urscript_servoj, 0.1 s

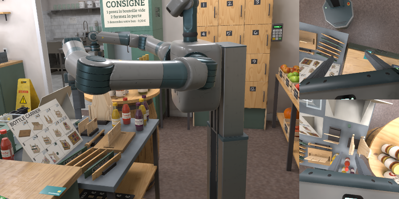R joints 117 78 -108 78 -86 99 18, 518 -685 346, 0 1 -100, -31 -95 -1, 50. L joints 98 32 -83 110 -79 99 -101, 545 118 359, 0 0 -100, 0 100 0, 128. Torso joints 749. Base. Camera 383 1298 724, -10 -96 -28, -99 12 -5
servoj([2.0455, 1.3620, -1.8858, 1.3698, -1.4972, 1.7298, 0.3118]) # right
rq_move(155) # right
servoj([1.7151, 0.5592, -1.4419, 1.9161, -1.3862, 1.7210, -1.7629]) # left
rq_move(0) # left
set_torso([0.749])
set_base([0.000, 0.000, 0.0000])

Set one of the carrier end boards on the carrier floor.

servoj([2.0210, 1.3531, -1.8892, 1.3189, -1.5117, 1.7033, 0.3259]) # right
